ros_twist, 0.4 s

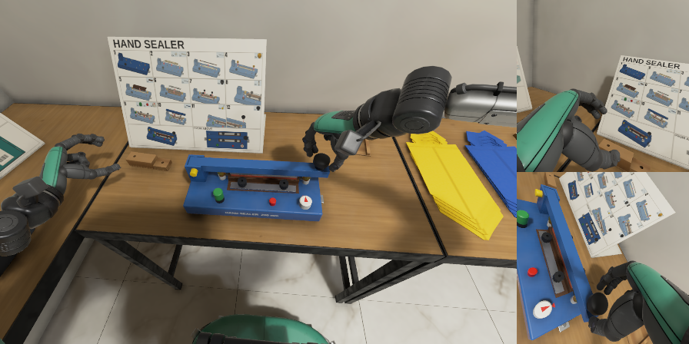R 479 -104 135, 2 -3 -100, 77 64 0, 43, tips 14 17 124, 24 75 125, 6 76 125, -10 42 57, -22 41 52. L 473 399 117, 75 -41 -52, -64 -63 -43, 60, tips 15 -9 124, 23 -84 125, 6 -84 125, -10 -40 66, -21 -39 59. Base. Head 4 43. Camera 151 6 494, 61 6 -79, 8 -100 -1

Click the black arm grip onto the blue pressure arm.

right_twist: {linear: {x: 0.002, y: 0.001, z: 0.022}, angular: {x: 0.00, y: 0.00, z: 0.00}}
right_gripper: {position: 0.045}
right_thumb: {thumb_x: 0.000, thumb_y: 0.000, thumb_z: 0.000}
right_index: {index_x: 0.000, index_y: 0.000, index_z: 0.000}
right_middle: {middle_x: 0.000, middle_y: 0.000, middle_z: 0.000}
right_ring: {ring_x: 0.000, ring_y: -0.004, ring_z: 0.016}
right_little: {little_x: 0.001, little_y: -0.002, little_z: 0.012}
left_twist: {linear: {x: 0.000, y: 0.000, z: 0.000}, angular: {x: 0.00, y: 0.00, z: 0.00}}
left_gripper: {position: 0.060}
left_thumb: {thumb_x: 0.000, thumb_y: 0.000, thumb_z: 0.000}
left_index: {index_x: 0.000, index_y: 0.000, index_z: 0.000}
left_middle: {middle_x: 0.000, middle_y: 0.000, middle_z: 0.000}
left_ring: {ring_x: 0.000, ring_y: 0.000, ring_z: 0.000}
left_little: {little_x: 0.000, little_y: 0.000, little_z: 0.000}
cmd_vel: {linear: {x: 0.000, y: 0.000}, angular: {z: 0.000}}
head: {pan: 0.00, tilt: 0.00}
